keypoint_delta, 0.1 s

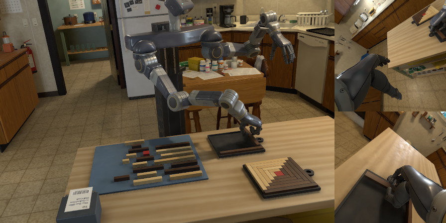R 333 671 1257, -1 100 7, 99 0 10, 4, tips 18 33 107, 19 59 108, 6 44 66, -10 41 60, -22 40 54. L 567 412 1611, 0 100 0, -42 0 91, 96, tips 15 12 123, 21 -106 124, 4 -106 125, -13 -107 122, -28 -104 102. Base. Camera 696, -3 38 92, 100 8 0

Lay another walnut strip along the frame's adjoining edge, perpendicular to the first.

R500504499505500500496500499t501503499i500497498m500500500r500500500l500500500 L500500500 B500500500
